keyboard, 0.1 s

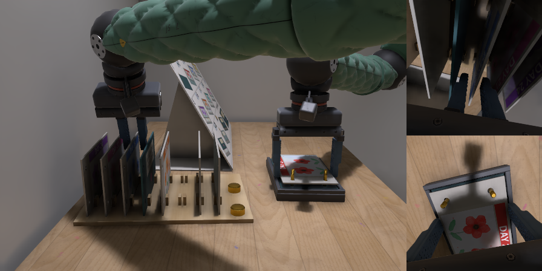R 196 255 665, 1 100 -1, -100 1 6, 99. L -133 195 669, 0 93 37, -100 0 -1, 20. Base. Camera 1092, 0 26 96, 100 1 0

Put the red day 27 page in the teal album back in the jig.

R> z11 L> a1 s1 x20
